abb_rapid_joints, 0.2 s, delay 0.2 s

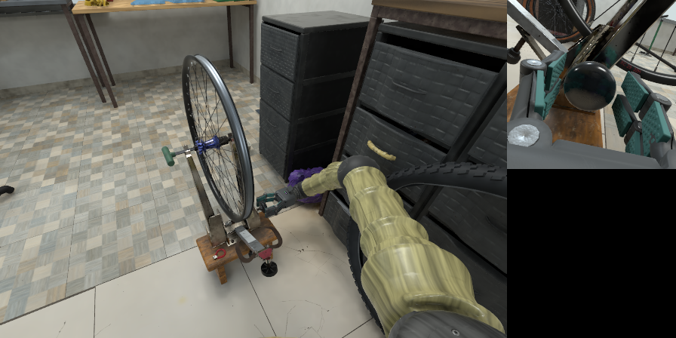R joints 74 39 34 46 38 -100 -140, 754 -384 216, -7 100 1, 100 7 -6, 66. Torso joints 174. Base. Head -25 40. Camera 127 -37 1032, 69 -33 -64, -43 -90 0
MoveAbsJ [74.3,38.6,33.7,46.3,38.2,-99.5,-139.9], vmax, fine, tool0;
g_MoveTo 66.1;
Set_torso [173.6];
Set_base [0.0,0.0,0.0];
Set_head [-25.3,39.8];

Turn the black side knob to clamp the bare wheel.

MoveAbsJ [74.2,38.6,33.7,46.2,38.1,-99.4,-140.2], vmax, fine, tool0;
g_MoveTo 28.4;
Set_head [-25.4,39.8];
